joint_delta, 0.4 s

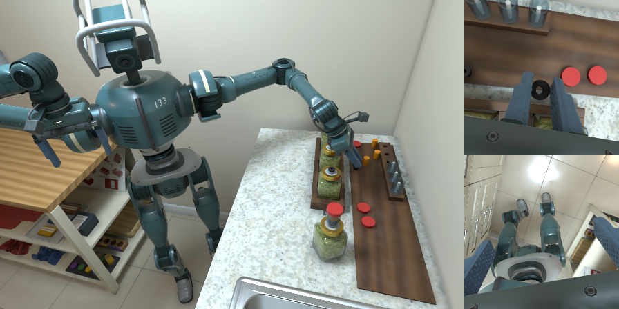R joints 144 41 -102 110 -44 99 -111, 320 -147 396, 0 0 -100, 0 -100 0, 110. L joints 85 102 -90 107 -121 67 63, 376 626 153, 35 44 -82, 78 -63 0, 21. Torso joints 484. Base. Camera 937 92 761, -77 16 -61, 29 95 -11

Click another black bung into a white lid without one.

R499501499503498497501500 L524643537633519586528490 T502 B500500500
